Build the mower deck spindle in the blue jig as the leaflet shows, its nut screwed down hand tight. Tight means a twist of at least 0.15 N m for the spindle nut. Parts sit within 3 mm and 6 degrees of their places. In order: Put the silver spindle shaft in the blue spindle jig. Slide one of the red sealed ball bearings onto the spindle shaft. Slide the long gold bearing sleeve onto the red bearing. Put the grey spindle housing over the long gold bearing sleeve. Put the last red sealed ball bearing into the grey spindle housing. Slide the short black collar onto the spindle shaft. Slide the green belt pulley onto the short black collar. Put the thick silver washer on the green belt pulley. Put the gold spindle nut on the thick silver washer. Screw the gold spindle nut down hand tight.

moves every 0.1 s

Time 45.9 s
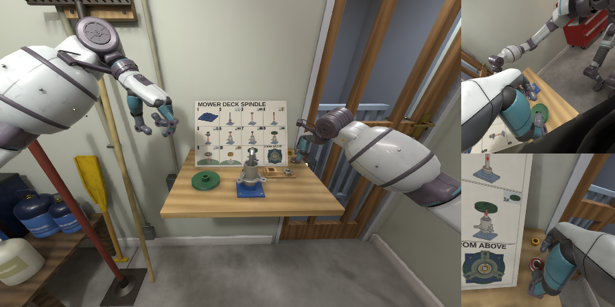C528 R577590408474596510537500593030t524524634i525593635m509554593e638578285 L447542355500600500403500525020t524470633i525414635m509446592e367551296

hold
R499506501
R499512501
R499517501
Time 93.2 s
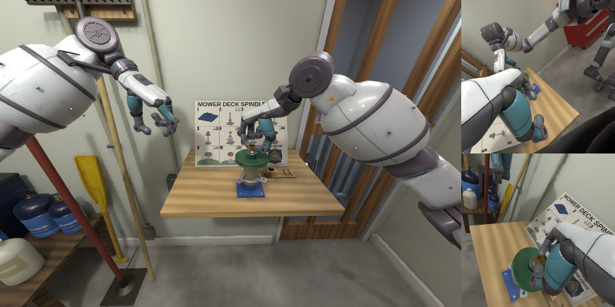C528 R517556361493600498438497578009t524537633i526577635m509556579e623567303 L447542355500600500403500524023t524472633i525411635m509446593e366549295

R500501500500516499500
R500501499501533499500
R500501497501546498500
R500501497500551498500e475486520
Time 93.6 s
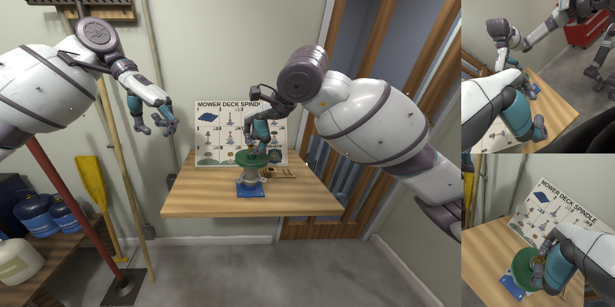C528 R517556360493600501480498598009t524537633i526577635m509556579e621563305 L447541355500600500403500524023t524472633i525411635m509446593e365549295

R499501498500545498500
R498501499501535498500e477483517
R499501499500528498500e491461510
R499500499500526498500e500439505
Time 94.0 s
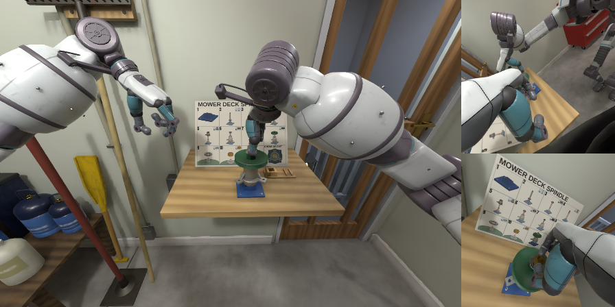C528 R517556360494600504524498597009t524537632i526577635m509556579e614555311 L447542355500600500403500524023t524472633i525411635m509446593e366549294

R500500499500526498500e501426501
R500500499500526498500e495425499
R500500500499527499500e489429498 Le499499499
R499499500499527500500e482435498
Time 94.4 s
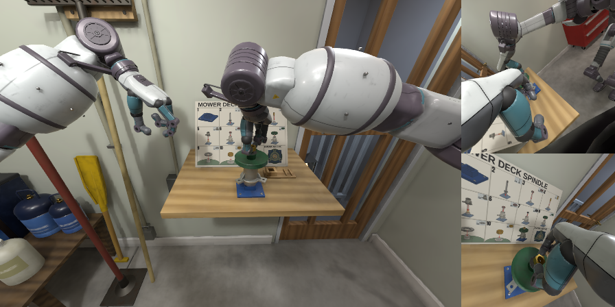C528 R517557360498600505562498579009t524537632i526577635m509556579e612526311 L447542355500600500403500524023t524472633i525411635m509446593e365549295

R499499500500527500500e477439497
R498499499500532499500e468435496
R498499499499540499500e459433495
R497499500499546499500e450437495
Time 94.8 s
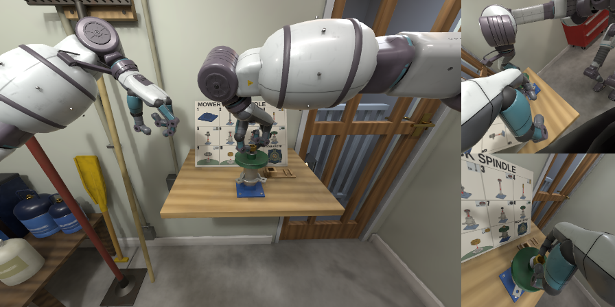C528 R517557359501600505592498539009t524537633i526577635m509556579e601500310 L447542355500600500403500524023t524472633i525411635m509446593e365549295

R496499500498552500500e446446495
R496499501498556500500e447459497
R496499501498558500500e455474499
R496499502498558500500e466488502
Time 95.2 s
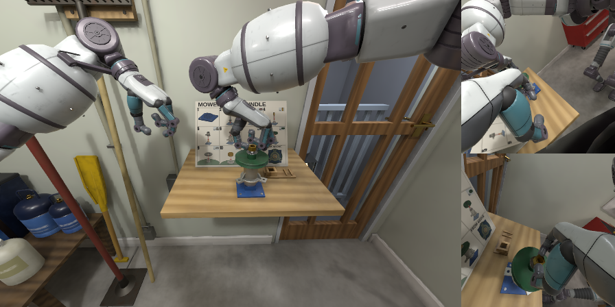C528 R517557359503600502592498462009t524537633i526577635m509556579e581482308 L447542355500600500403500524023t524472633i525411635m509446593e366549294

R496499502498558501500e480500505
R497499502498556502500e493506506
R498499502498549502500
R498499501499537502500t501505498i501495498
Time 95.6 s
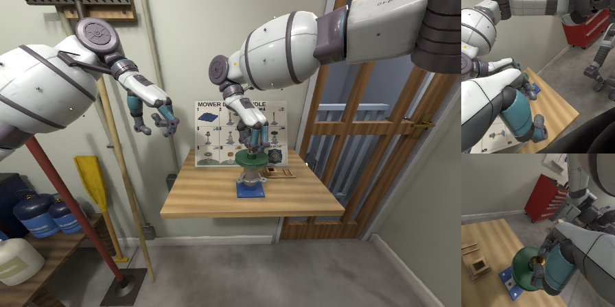C528 R516557359503600498542497409009t524537633i526577635m509556579e577483309 L447542355500600500403500524023t524472633i525411635m509446593e365549294

R498499501499520502500t500501500i500499500
R498499500t500499500i500501500
hold
Rt500499499i500501499
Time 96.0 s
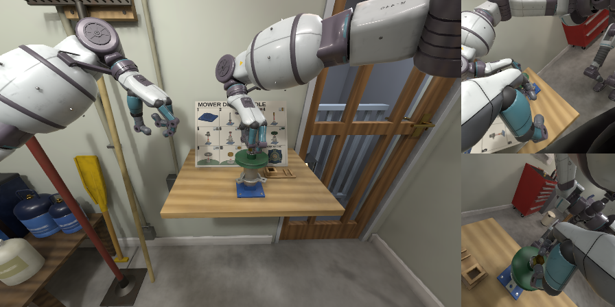C528 R516557360501600498532498405011t524536633i526579636m509556579e579484310 L447542355500600500403500524023t524472633i525411635m509446593e365549294

Rt500499500
Rt500495500i499504500
Rt500493500i499509499m500499506
Rt500493500i498511499m500498509
Rt500496500i499507499m500499510
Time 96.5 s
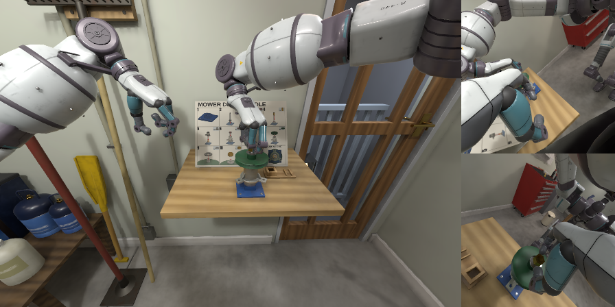C528 R515557360501600498532498405021t524529633i525587635m509554584e579484310 L447542355500600500403500524023t524472633i525411635m509446593e365549294

Ri499502500m500500507
Ri500499500m500501505
Ri500498501
Rm500500502
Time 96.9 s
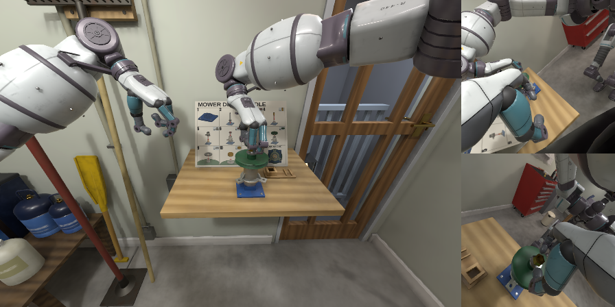C528 R515557360501600498532498405023t524528633i525588635m509555592e579484310 L447542355500600500403500524023t524472633i525411635m509446593e365549294

hold
hold
R501501499500484500500e494497500
R501501498500466500500
R500500498500451499500e493494498
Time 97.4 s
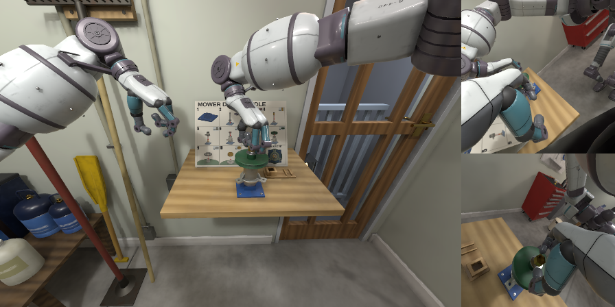C528 R516557359501600498552498415023t524528633i525588635m509554592e577484310 L447542355500600500403500524023t524472633i525411635m509446593e365549294

R500500498501443499500e499490494
R501499498501439499500
R503499498501439499500e520490488
R504500499501439499500
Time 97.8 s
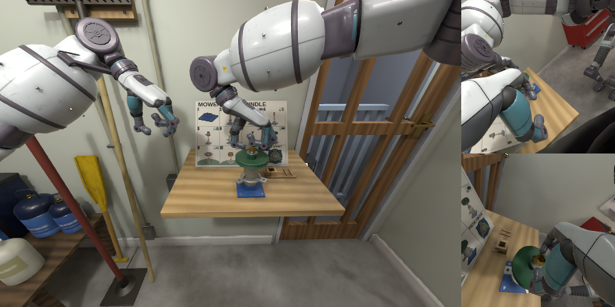C528 R516557359502600499598498480023t524528633i525588635m509554592e581480307 L447542355500600500403500524023t524472633i525411635m509446593e366549294

R503500500501439500500e538494483
R502500501501439500500
R503500501501439500500e555504478
R503500501501439501500
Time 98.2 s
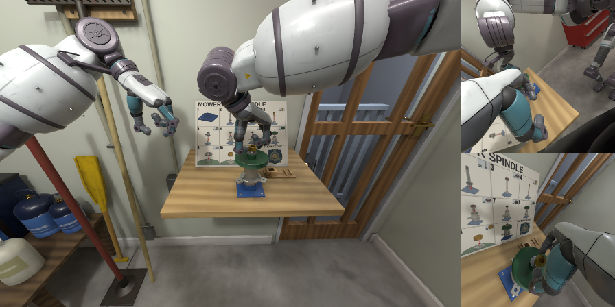C528 R517557359503600501579497561023t524528633i525588635m509554592e598480300 L447542355500600500403500524023t524472633i525411635m509446593e365549294

R503499501501439501500t500501500i500498500e567520473
R503500502501441501500t500503500i500499500
R502500502501444502500i500497499e560533475
R501501502500450502500t500501500i500498500e553545483
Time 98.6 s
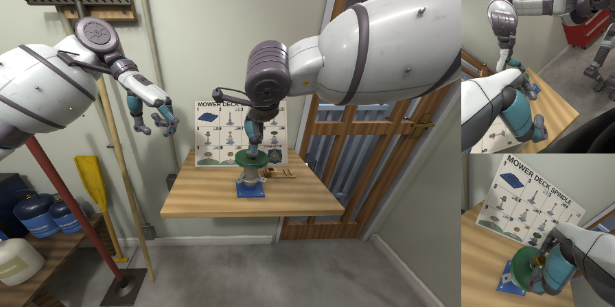C528 R517557360502600502509498600020t524530633i525586635m509554592e622490290 L447542355500600500403500524023t524472633i525411635m509446593e365549294

R500500502500455502500i500499500
R501501502500468502500t500502499i500497499m500500499
R501499502501484502500t500502500i500497500m500500501
R500499500t500504500i500495500
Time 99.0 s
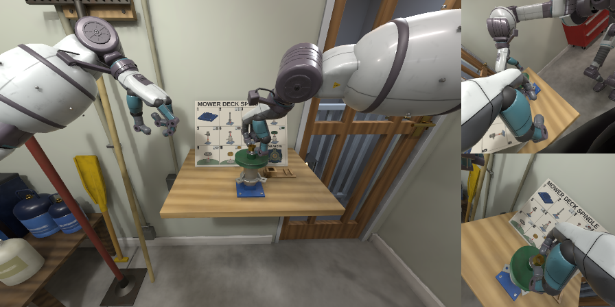C528 R517557360500600502465498594018t524531633i526584635m509554592e633501286 L447541355500600500403500524023t524472633i525411635m509446593e365549294

Rt500504501i500496501m500500501
Ri500495500
Rt500503500i500495500
Rt500503500i501495500
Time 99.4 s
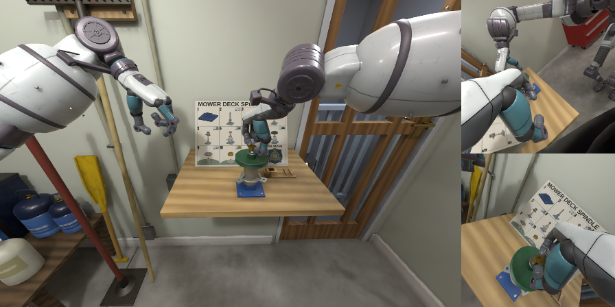C528 R518557360500600503463497593011t524535634i526578635m509554593e633502286 L447541355500600500403500524023t524472633i525411635m509446593e365549294

Rt500499500i500499500
Rt501502498i501497498m500500498
Rt501506497i501494496m500499496
Rt501508497i502492496
Ri501493497m500500496
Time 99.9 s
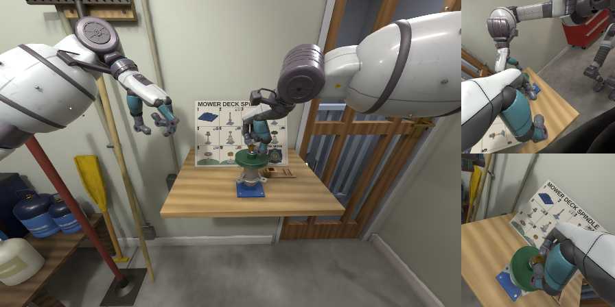C528 R518557360499600503464497593008t525536632i527576634m509554590e633502286 L447541355500600500403500524023t524472633i525411635m509446593e365549294

R500500499500511500500t500508497i501492497m500500496e496507508
R500500498500527500500i501491497m500500496e488516520
R499500498500541500500t501508497m500500496
R498500498500550500500m500500496
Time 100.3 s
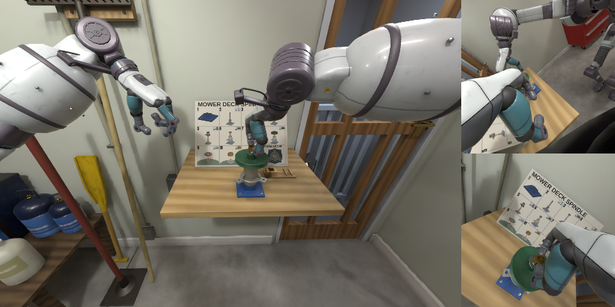C528 R518557360499600503487497599008t524537632i527576635m509554586e629505292 L447541355500600500403500524023t524472633i525411635m509446593e365549295

R498500497500556499500
R498500497500559498500m500500496e440473530
R497500498499560498500e435469526
R496500498499559498500e436472522
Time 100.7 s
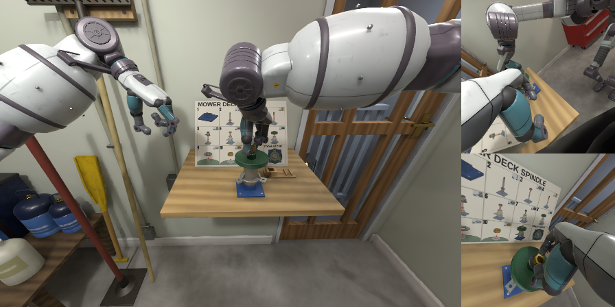C528 R518557359499600502569499573008t524537633i527575635m509554580e608495303 L447541355500600500403500524023t524472633i525411635m509446593e365549295

R497500499499559498500m500502498e438471515
R497500499499560498500e442473510
R497500500499561498500e447476506
R497500501499561498500e455482504
